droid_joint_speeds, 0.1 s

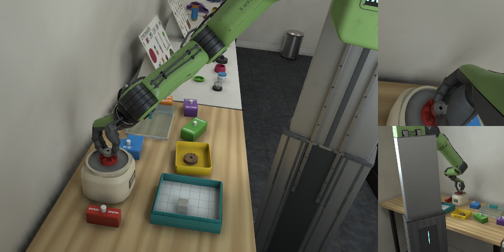R joints -11 38 89 -84 101, 321 -505 141, -1 -1 -100, -10 -99 1, 19, tips 7 29 123, 25 61 125, 6 65 124, -10 43 56. Torso joints 924. Base. Camera 806 8 683, -74 -41 -54, -53 84 10

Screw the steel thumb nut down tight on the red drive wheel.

[0.28, -0.13, -0.22, -0.43, 0.72, 0.97, 0.000, 0.000, 0.000, 0.000, 0.000, 0.000, 0.000, 0.000, 0.000, 0.000, 0.000, 0.000, 0.000, -0.001, 0.000, -0.01]
